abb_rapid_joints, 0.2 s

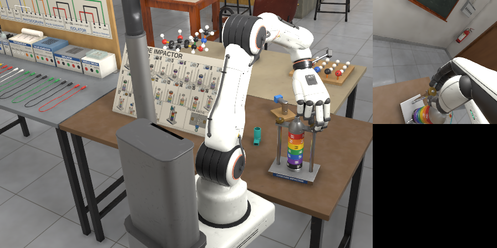R joints -11 18 100 -61 110 106, 522 -22 230, 0 0 -100, -57 -82 0, 24, tips 20 44 176, 34 90 178, 9 89 177, -13 59 82, -31 58 74. Torso joints 513. Base. Camera -704 -715 1083, 57 63 -52, 71 -70 -7
MoveAbsJ [-10.8,17.9,99.7,-60.6,110.2,105.7], vmax, fine, tool0;
g_MoveTo 24.5;
Set_thumb [20.3,43.8,176.1];
Set_index [33.7,90.3,177.8];
Set_middle [8.5,88.8,176.8];
Set_ring [-13.3,58.6,81.6];
Set_little [-30.9,58.4,73.9];
Set_torso [513.0];
Set_base [0.0,0.0,0.0];

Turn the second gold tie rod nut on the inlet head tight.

MoveAbsJ [-13.5,10.4,109.7,-62.6,94.8,97.9], vmax, fine, tool0;
g_MoveTo 26.6;
Set_thumb [20.4,43.2,176.0];
Set_index [33.8,91.4,177.9];
Set_middle [8.5,89.8,176.8];
Set_ring [-13.4,58.7,81.5];
Set_little [-30.2,58.0,74.2];
Set_base [0.0,0.1,0.0];
